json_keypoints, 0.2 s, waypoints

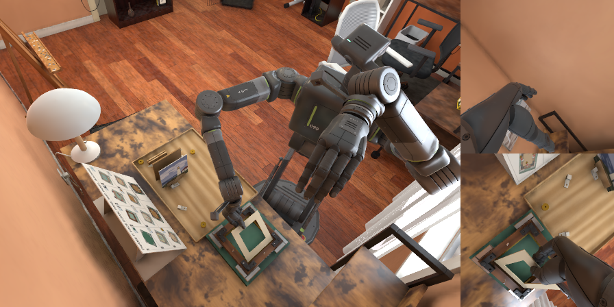R 483 -84 121, -3 75 -66, -5 -66 -75, 0, tips 16 40 124, 24 53 125, 9 51 125, -10 43 56, -22 42 51. L 569 38 710, 59 0 -81, -81 0 -59, 96, tips 15 12 123, 21 -106 124, 4 -106 125, -13 -107 122, -28 -104 102. Base. Camera 893 35 1145, -53 -27 -81, -56 82 8
{"right": {"points": [486.6, -173.4, 200.4, 483.3, -77.0, 128.4, 482.4, -90.2, 113.5], "thumb": [15.9, 40.2, 123.8], "index": [24.0, 52.8, 125.4], "middle": [8.6, 51.0, 125.4], "ring": [-10.3, 43.0, 56.1], "little": [-21.9, 41.7, 51.2]}, "left": {"points": [498.5, 38.2, 806.8, 521.9, 38.5, 675.6, 615.9, 38.4, 743.7], "thumb": [15.0, 12.0, 123.1], "index": [21.1, -105.7, 124.2], "middle": [4.0, -106.2, 125.3], "ring": [-12.6, -106.9, 121.5], "little": [-28.2, -104.4, 102.2]}, "base": [0.0, 0.0, 0.000]}

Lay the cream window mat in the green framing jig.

{"right": {"points": [491.3, -173.1, 191.4, 486.9, -75.1, 121.6, 485.8, -88.0, 106.4], "thumb": [17.0, 59.3, 116.1], "index": [22.2, 45.8, 122.9], "middle": [5.3, 39.7, 119.4], "ring": [-10.4, 43.3, 55.9], "little": [-21.2, 40.8, 52.1]}, "left": {"points": [498.6, 38.4, 806.8, 522.0, 38.8, 675.5, 615.9, 38.7, 743.6]}, "base": [0.0, 0.1, 0.000]}
